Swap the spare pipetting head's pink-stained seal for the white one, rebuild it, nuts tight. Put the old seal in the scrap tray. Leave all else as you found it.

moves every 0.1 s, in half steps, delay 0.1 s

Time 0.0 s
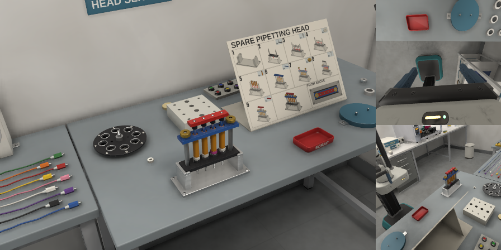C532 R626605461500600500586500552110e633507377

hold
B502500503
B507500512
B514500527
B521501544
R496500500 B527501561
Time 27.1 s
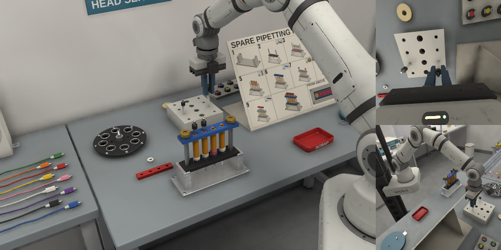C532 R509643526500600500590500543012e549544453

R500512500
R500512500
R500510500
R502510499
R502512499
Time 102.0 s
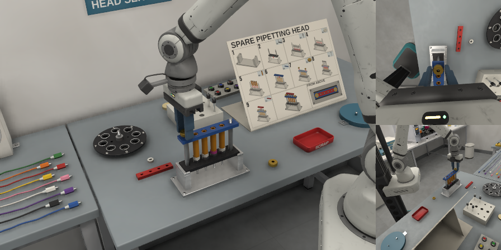C532 R491627441500600500460500592032e554512403

R500500500500620500500
R500500500500620500500
R500500500500620500500
R500500500500620500500
R502500499498620501500
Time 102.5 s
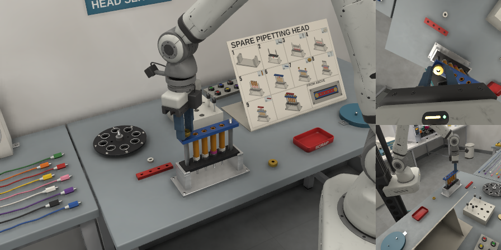C532 R491627441500600500558500581032e554512403

R500500500498620501500
R500498500500620500500
R500500500500620500500
R500500500500620500500
R500500500500622500500
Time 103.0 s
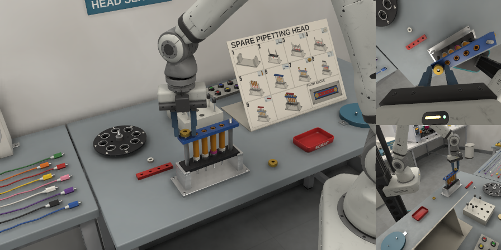C532 R491627441500600500600500491032e554512403

R500498500500622500500
R500500500500620500500
R502500499500620500500
R500500500500620500500
R500498500500620500500
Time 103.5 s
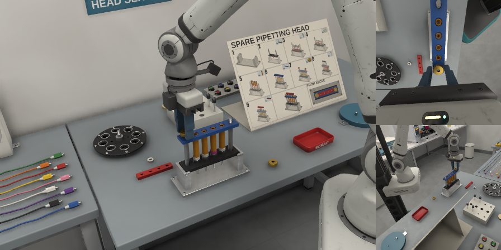C532 R491627441500600500542500409032e554512403

R500498500500612500500
R500500500500574500500
R500500500500532500500
hold
R500500500500500500488
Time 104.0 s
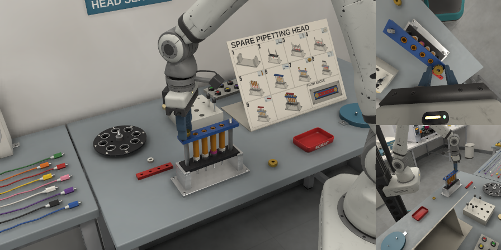C532 R491627441500600500470500405032e554512403

hold
R500500500
hold
hold
hold
R500500500500500500493
hold
R500500500500500500504
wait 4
R500500500500454500500
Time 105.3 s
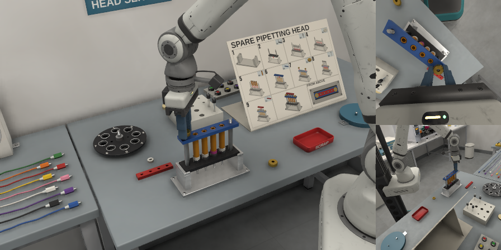C532 R491627441500600500469500405024e554512403

R500498500500408500500
R500498500500382500500
R500498500501380502500
R500498500501380502500
R500500500500380500500
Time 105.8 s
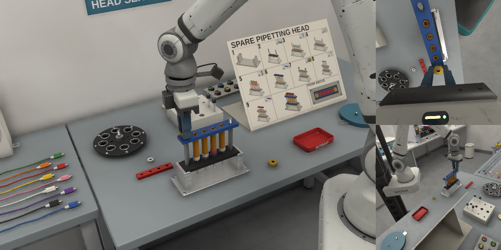C532 R491627441500600500539500408024e554512403

R501500502500380500500
R500500500500378500500
R500500500500378500500
R500498500500380500500
R500498500500380500500
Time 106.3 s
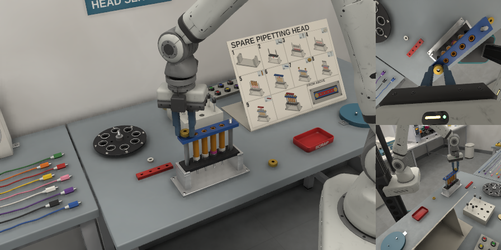C532 R491627441500600499599500487024e554512403

R500498500501380502500
R500498500501380502500
R500498500500380500500
R500498500500380500500
R500498500500380500500
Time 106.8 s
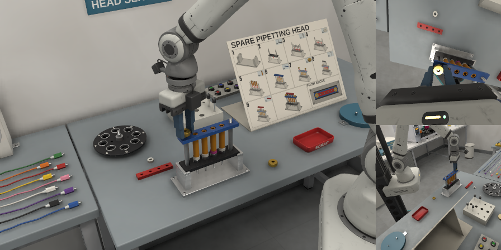C532 R491627441500600500562500579024e554512403

R500500500500380500500
R500500500500378500500
R500500500500378500500
R500500500500380500500
R500500500501380502500
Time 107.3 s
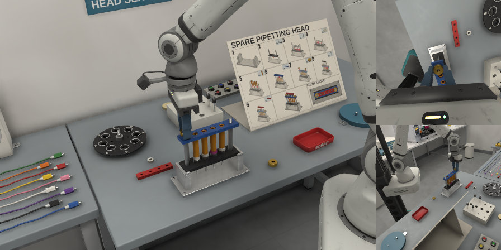C532 R491627441500600499463501593024e554512403

R500500500501380502500
R500498500500380500500
R500498500500380500500
R500498500500380500500
R500498500501378502500
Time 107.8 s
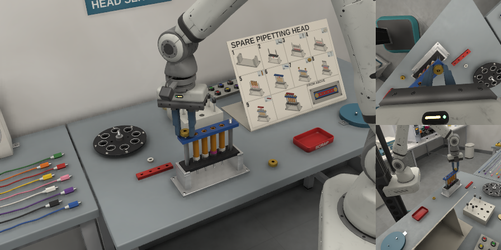C532 R491627441500600499401501516024e554512403

R500498500501378502500
R500498500500388500510
R500498500500426500508
hold
R502500499
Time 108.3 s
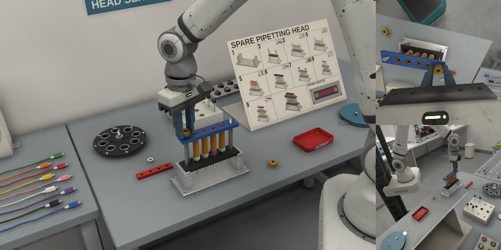C532 R491627441501600500429500430029e554512403

R502500499500508500500
R500500500500546500500
R500500500500588500500
R500500500500614500500
R500500500500620500500
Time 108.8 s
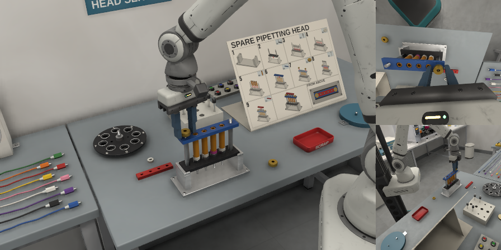C532 R491627441500600500413500451032e554512403

R500500500500622500500
R500500500500620500500
R500500500500620500500
R500500500500620500500
R502500499500620500500
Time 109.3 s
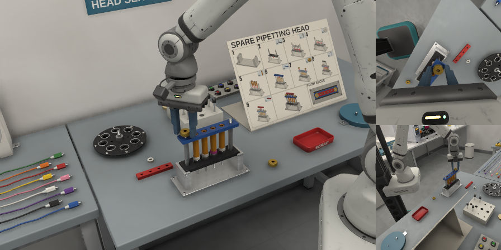C532 R491627441500600500414500551032e554512403

R502500499500620500500
R500498500498620501500
R500498500498622501500
R500500500500622500500
R500500500500620500500
